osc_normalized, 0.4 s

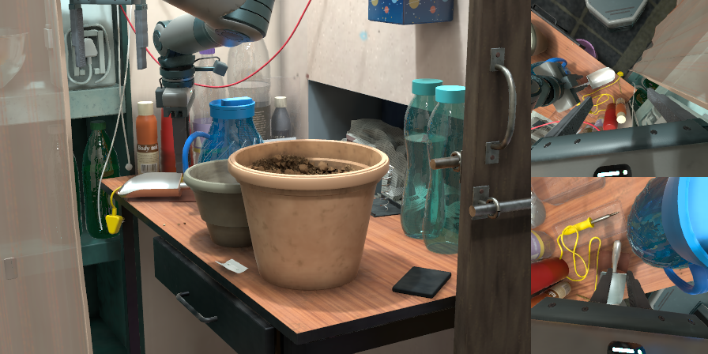R 668 -240 78, 11 2 -99, -96 -27 -11, 32. L 689 -77 277, 0 0 -100, 0 100 0, 128. Camera -933 -936 514, 92 30 -26, 31 -95 -1

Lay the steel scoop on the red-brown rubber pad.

[-0.174, 0.027, 0.427, 0.000, 0.000, 0.000, 0.50, 0.000, 0.000, 0.000, 0.000, 0.000, 0.000, -1.00]
